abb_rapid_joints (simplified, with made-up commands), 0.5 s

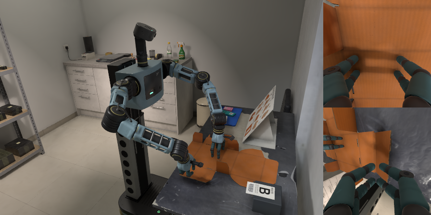R joints 84 66 -114 91 -57 54 -84, 450 -274 87, -2 51 -86, 0 -86 -51, 7, tips 19 -11 131, 19 12 131, -19 6 130, -19 -12 132. L joints 79 5 -116 59 -86 61 -34, 509 25 17, 0 0 -100, 0 -100 0, 79, tips 18 48 131, 19 -47 131, -19 -47 131, -19 47 131. Torso joints 720. Base. Camera 829 -1135 856, -47 78 -41, 87 48 -7
T_ROB_R: MoveAbsJ [84.4,66.0,-113.6,90.5,-57.3,54.0,-84.2], v10, fine, tool0;
T_ROB_R: g_MoveTo 6.7;
T_ROB_R: Set_thumb [18.6,-11.2,131.1];
T_ROB_R: Set_index [18.6,11.7,131.3];
T_ROB_R: Set_middle [-18.6,6.0,129.6];
T_ROB_R: Set_ring [-18.6,-11.9,131.7];
T_ROB_L: MoveAbsJ [78.7,4.6,-116.0,59.2,-86.1,61.1,-33.7], v10, fine, tool0;
T_ROB_L: g_MoveTo 78.9;
T_ROB_L: Set_thumb [18.4,47.9,130.8];
T_ROB_L: Set_index [18.6,-47.2,131.1];
T_ROB_L: Set_middle [-18.6,-47.3,130.9];
T_ROB_L: Set_ring [-18.6,46.6,131.1];
Set_torso [719.9];
Set_base [0.0,0.0,0.0];

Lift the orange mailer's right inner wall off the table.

T_ROB_R: MoveAbsJ [65.3,60.9,-104.0,62.5,-25.9,67.7,-120.3], v300, fine, tool0;
T_ROB_R: g_MoveTo 5.3;
T_ROB_R: Set_thumb [18.6,-11.3,130.8];
T_ROB_R: Set_index [18.6,11.1,131.5];
T_ROB_R: Set_middle [-18.6,10.3,131.3];
T_ROB_R: Set_ring [-18.6,-11.1,131.5];
T_ROB_L: MoveAbsJ [77.8,3.9,-116.3,57.8,-86.2,60.8,-34.0], v20, fine, tool0;
T_ROB_L: g_MoveTo 77.4;
T_ROB_L: Set_thumb [18.4,47.1,131.8];
T_ROB_L: Set_index [18.6,-46.5,131.9];
T_ROB_L: Set_middle [-18.6,-45.7,131.1];
T_ROB_L: Set_ring [-18.6,51.6,131.9];
Set_base [0.1,-0.2,0.0];
